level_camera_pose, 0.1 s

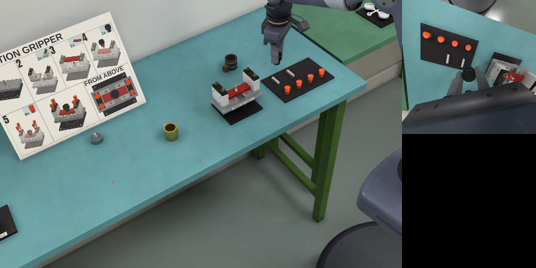R 152 895 1134, 0 100 0, -44 0 -90, 30. Base. Camera 1030, -6 73 68, 100 9 0
R538724534500600500456500410030 B500500500

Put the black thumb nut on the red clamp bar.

R534722531500600500471500404000
